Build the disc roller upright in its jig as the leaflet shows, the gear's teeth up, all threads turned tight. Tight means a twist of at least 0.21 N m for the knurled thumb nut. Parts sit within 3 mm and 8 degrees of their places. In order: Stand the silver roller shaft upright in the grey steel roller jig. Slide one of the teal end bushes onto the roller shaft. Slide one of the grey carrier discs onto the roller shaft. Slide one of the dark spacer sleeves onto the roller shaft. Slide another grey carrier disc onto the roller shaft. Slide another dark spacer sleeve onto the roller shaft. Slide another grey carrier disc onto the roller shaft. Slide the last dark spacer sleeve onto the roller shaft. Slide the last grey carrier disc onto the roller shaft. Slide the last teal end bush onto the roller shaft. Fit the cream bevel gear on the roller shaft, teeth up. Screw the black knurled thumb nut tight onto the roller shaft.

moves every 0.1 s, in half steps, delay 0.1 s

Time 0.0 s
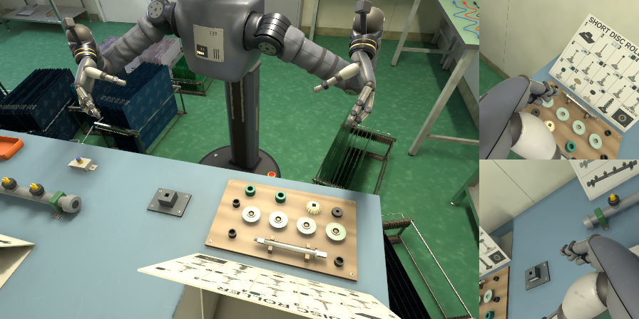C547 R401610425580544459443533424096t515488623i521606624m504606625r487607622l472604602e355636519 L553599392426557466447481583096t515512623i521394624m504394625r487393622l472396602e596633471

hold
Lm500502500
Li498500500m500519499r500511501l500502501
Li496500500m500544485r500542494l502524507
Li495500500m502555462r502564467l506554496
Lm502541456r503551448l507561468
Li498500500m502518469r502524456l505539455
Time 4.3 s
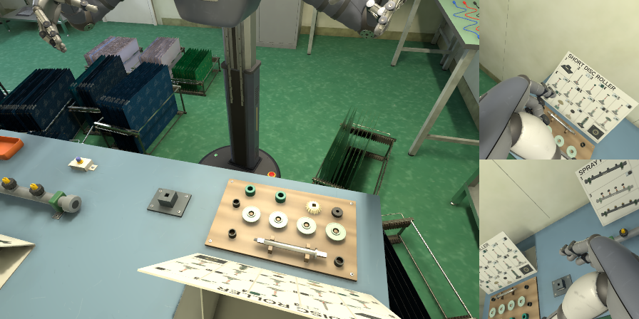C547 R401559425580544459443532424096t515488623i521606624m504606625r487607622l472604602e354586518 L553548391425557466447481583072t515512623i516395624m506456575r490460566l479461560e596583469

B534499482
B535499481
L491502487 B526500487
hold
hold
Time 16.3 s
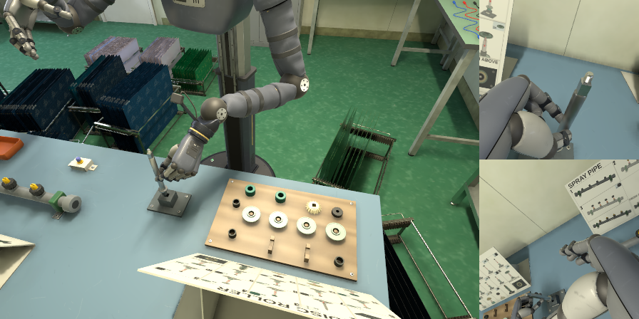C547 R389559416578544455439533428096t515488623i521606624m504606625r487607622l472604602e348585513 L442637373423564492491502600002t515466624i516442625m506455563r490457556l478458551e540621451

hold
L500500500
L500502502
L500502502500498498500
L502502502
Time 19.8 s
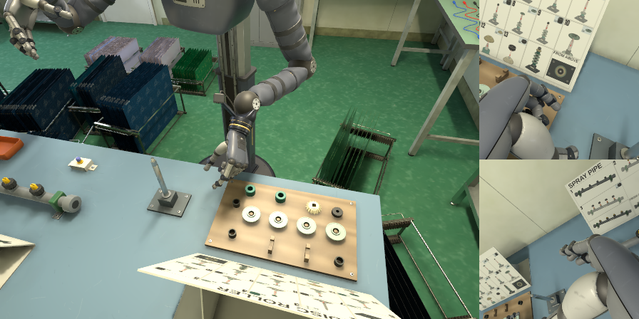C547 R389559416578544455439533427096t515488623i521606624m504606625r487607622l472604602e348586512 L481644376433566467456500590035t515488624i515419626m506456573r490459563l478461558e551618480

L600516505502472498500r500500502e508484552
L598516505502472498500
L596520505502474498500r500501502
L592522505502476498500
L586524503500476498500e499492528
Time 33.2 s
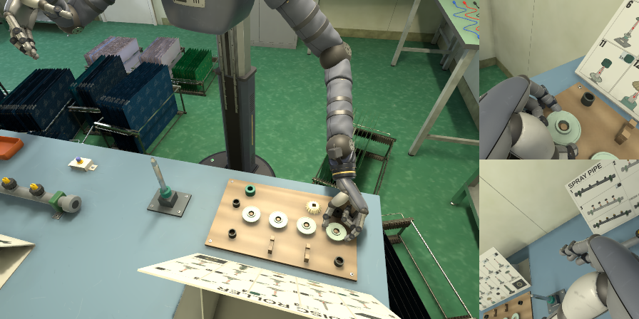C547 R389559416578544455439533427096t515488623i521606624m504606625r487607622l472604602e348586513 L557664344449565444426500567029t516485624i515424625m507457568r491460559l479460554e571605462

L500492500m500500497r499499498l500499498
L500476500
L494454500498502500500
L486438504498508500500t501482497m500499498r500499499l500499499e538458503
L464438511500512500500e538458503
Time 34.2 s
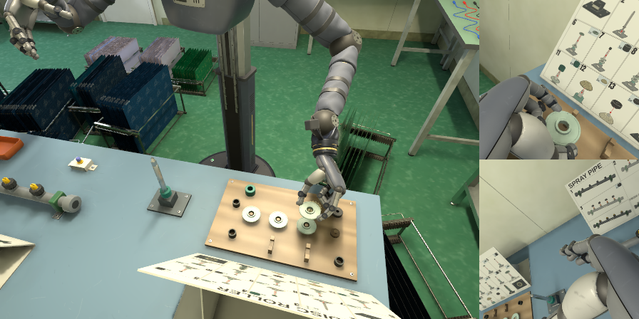C547 R389559416578544455439533428096t515488623i521606624m504606625r487607622l472604602e348586513 L530642351442566452437501578030t515484624i515424625m507455563r490458556l478458551e578598465

L407462523500514502500e496502488
L407464523500514502500e495506484
L407464521500514500500e491510480
L407462521500514500500e487510476
L407462523500514500500e483512471
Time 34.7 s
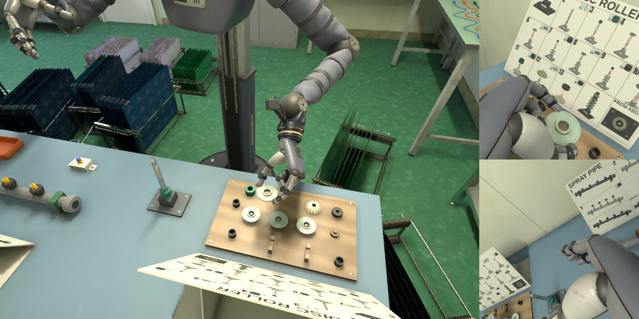C547 R389559416578544455439533428096t515488623i521606624m504606625r487607622l472604602e348585513 L507633357436565459446500584030t515484624i515424625m507455563r490458556l478458551e575601460

L407462523500514500500e479516467
L407462523500514500500e475518461
L407462523500514500500e469518459
L407462521500514500500e461520457
L405462521500514500500e455524455
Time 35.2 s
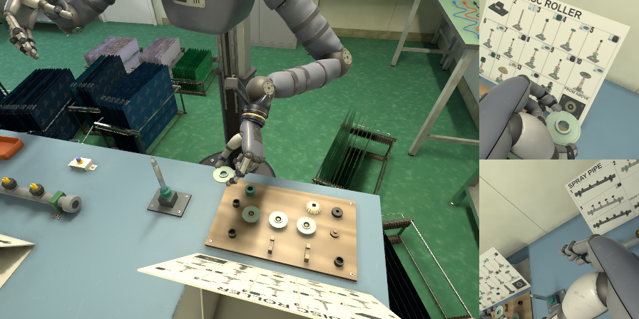C547 R389559416578544455439533428096t515488623i521606624m504606625r487607622l472604602e348585513 L479621364432566468458501591030t515484624i515424625m507455563r490458556l478458551e567606450

L409466523500514500500
L413472521500514502500
L419480519502512502500
L427488518502510500500
L431496518500510500500e451516476
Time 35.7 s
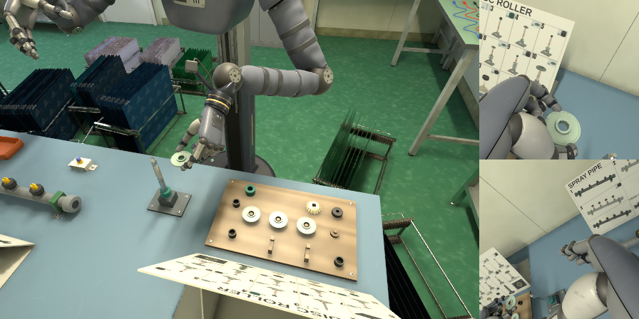C547 R389559416578544455439533428096t515488623i521606624m504606625r487607622l472604602e348586512 L458616369429566476468500595030t515484624i515424625m507455563r490458556l478458551e551613441

L431504518500510500500e453514482
L435506516500510500500e452516488
L446508514500508500500e458514493
L462508509e472510497
L484504503500502500500
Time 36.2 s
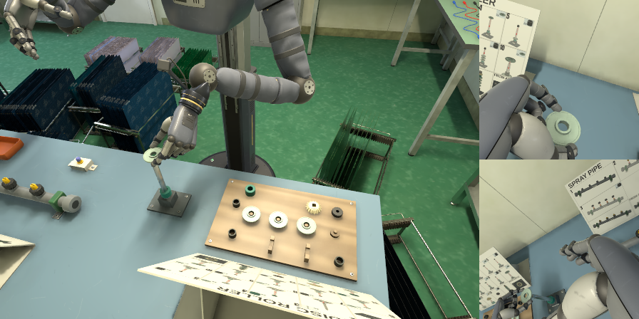C547 R389559416578544455439533428096t515488623i521606624m504606625r487607622l472604602e348586513 L441618373427566481475500597030t515484624i515424625m507455563r490458556l478458551e540617437

hold
hold
hold
L498512500
L496526502
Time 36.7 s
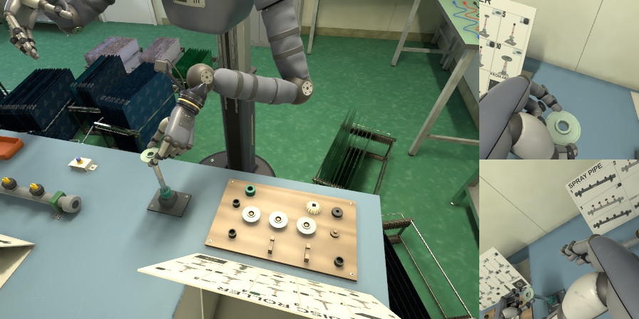C547 R389559416578544455439533427096t515488623i521606624m504606625r487607622l472604602e348586513 L442618373427566481475500597030t515484624i515424625m507455563r490458556l478458551e539617438

L498534502
L500536500
L502540500
L502550500
L500566500e505506522
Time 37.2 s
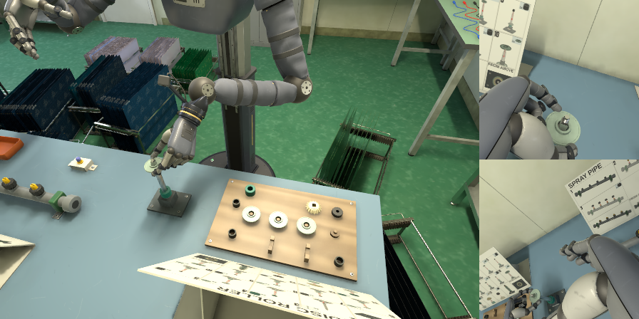C547 R389559416578544455439533428096t515488623i521606624m504606625r487607622l472604602e348586513 L441630373427566481475500597030t515484624i515424625m507455563r490458556l478458551e540619443

L498578500e501508524
L500582500e497510528
L502576502e493510526
L500558502e493508520
L500538500
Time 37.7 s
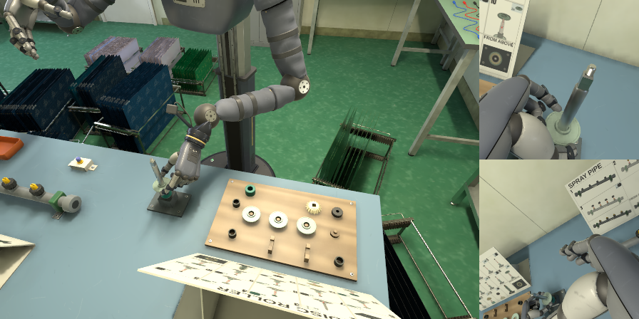C547 R389559416578544455439533428096t515488623i521606624m504606625r487607622l472604602e348586513 L441651374427566481475500597030t515484624i515424625m507455563r490458556l478458551e539621449

L500520500
hold
hold
Lt501491499i501509499
L498502500500498500500t499500500i500501500
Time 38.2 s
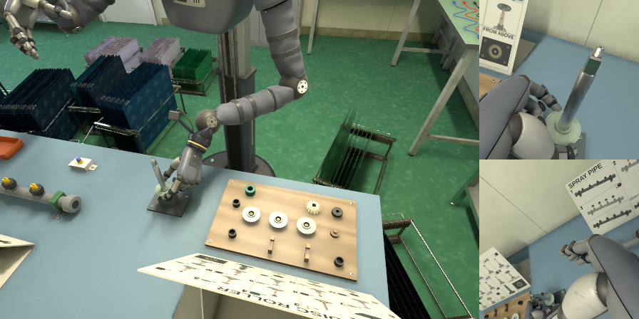C547 R389559416578544455439533427096t515488623i521606624m504606625r487607622l472604602e348585513 L442652374427566481475500597031t515485624i515424625m507455563r490458556l478458551e539621450

Lt500502500i500499500
L504500502500498500500t500503500i500497500
L526490507500494500500t500503500i500497500
L552478512500488500500t500507500i500492500m500501503r500501502l500501501
L574476508500486500500t500506500m500501506r500503503l500502504
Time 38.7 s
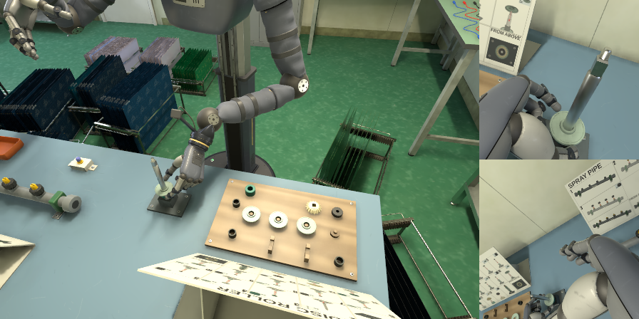C547 R389559416578544455439533428096t515488623i521606624m504606625r487607622l472604602e348586513 L449649375428566476469500595040t515491624i515417625m507456564r490458557l478459552e542621454

L584480501500484500500t500504500r500501506l500501503e555482526
L591488483500484500500m500500506r500501504l501501506e553480518
L593498467500482500500m500500506r500500503e548480514
L593504459500480500500r500500502l501501504e542480509
L596502455498480500500r500500502e538480509
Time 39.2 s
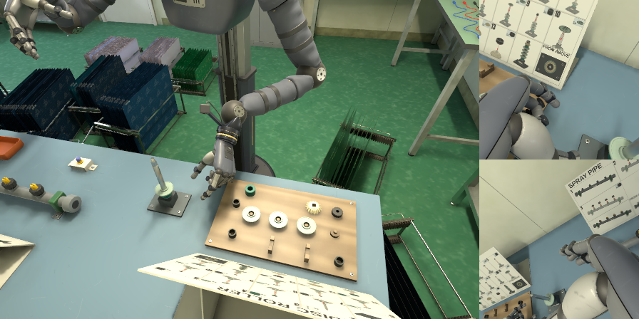C547 R389559416578544455439533427096t515488623i521606624m504606625r487607622l472604602e348586513 L472647369433566466455500589044t515493624i515414625m507456573r490460563l479461558e556616459

L598502455498480500500r500500502e534480507
L597504457500480500500m500500501r500500502e530480505
L595504457500480500500r500500502e526482503
L596504455500480500500e524484501
L596504455500480500500e520484499
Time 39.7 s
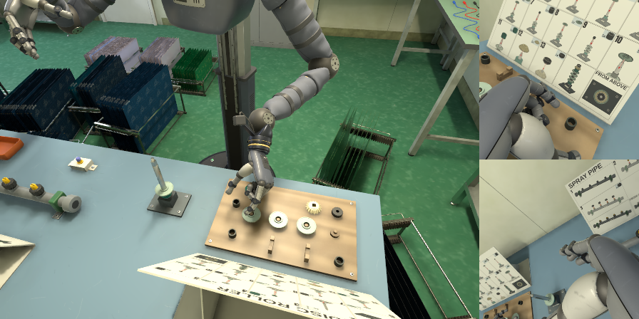C547 R389559416578544455439533427096t515488623i521606624m504606625r487607622l472604602e348586513 L499648356440565454439500579044t515493624i515414625m507456574r490460566l479461559e564610460

L596504455500480500500e518484497
L595504457500480500500e516486495
L596504455500480500500e514488492
L598504455500480500500e510488488
L596504455500480500500e508490486
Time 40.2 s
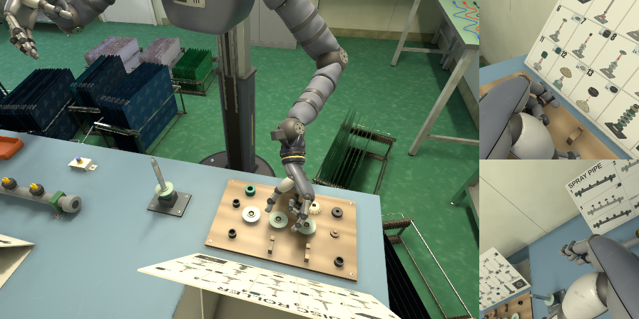C547 R389559416578544455439533427096t515488623i521606624m504606625r487607622l472604602e348585513 L526650343449565444426500567044t515493624i515414625m507456574r490460566l479461559e569606457

L593504457500480500500e507492482
L589508459500480500500e503494480
L583516465500482500500e497498480
L575522468498484498500e491502482
L563524474500486498500e487506484
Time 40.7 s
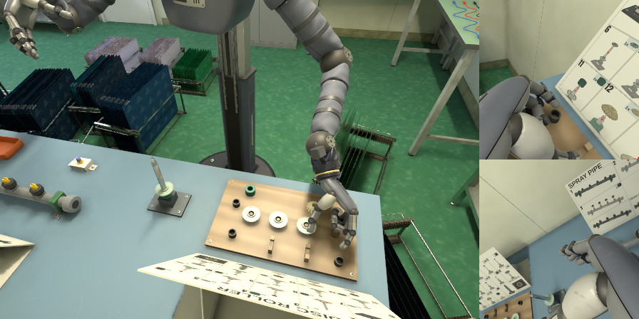C547 R389559416578544455439533428096t515488623i521606624m504606625r487607622l472604602e348586513 L550653332459565436415500553044t515493624i515414625m507456574r490460566l479461559e569605452

L549522482500488500500e486508486
L526514493
hold
L500500500
hold
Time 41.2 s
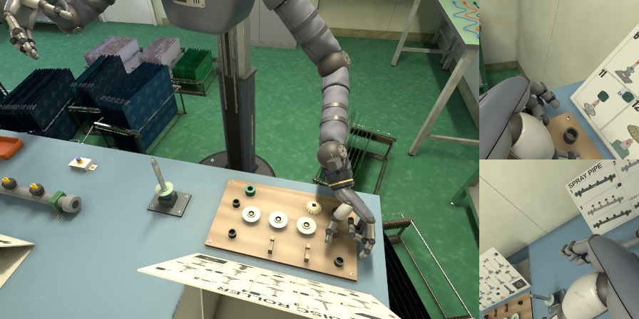C547 R389559416578544455439533428096t515488623i521606624m504606625r487607622l472604602e348586513 L557656330463565433413500549044t515493624i515414625m507456574r490460566l479461559e567606450

Lt500496500i500505500
L496506496t500495500i500506500
L494514490i500506500
L492516486t500496500i500505500
L492514486t500496500i500505500
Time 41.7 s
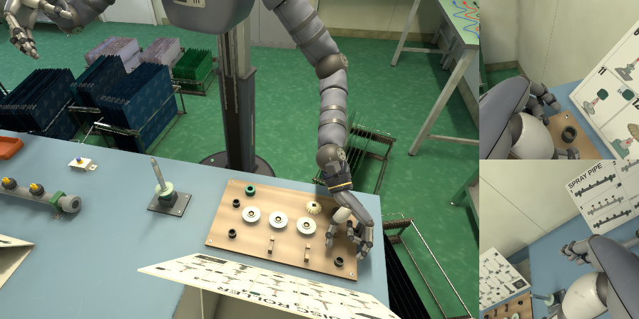C547 R389559416578544455439533428096t515488623i521606624m504606625r487607622l472604602e348586513 L556659328463565434413500549035t515489624i515421625m507456574r490460566l479461559e565607448

L492516488i500505500
L494518490t500496500i500505500
L496520492t500496500i500505500
L496520494t500496500i500504500
Lt500496500i500504500
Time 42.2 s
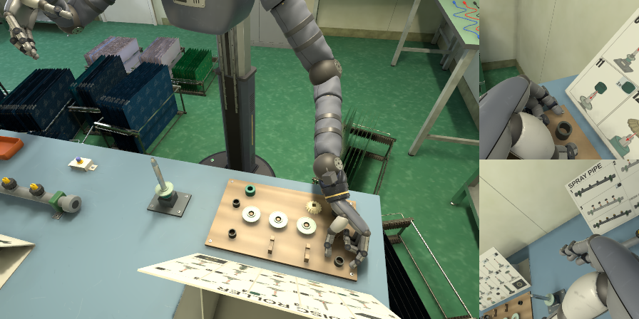C547 R389559416578544455439533428096t515488623i521606624m504606625r487607622l472604602e348586513 L555664325463565433413500549026t515483624i515428625m507456574r490460566l479461559e560610445

Lt500496500i500504500
L500500500t500496500i500504500
Lt500496500i500504500
Lt500496500i500504500
Lt500496500i500504500
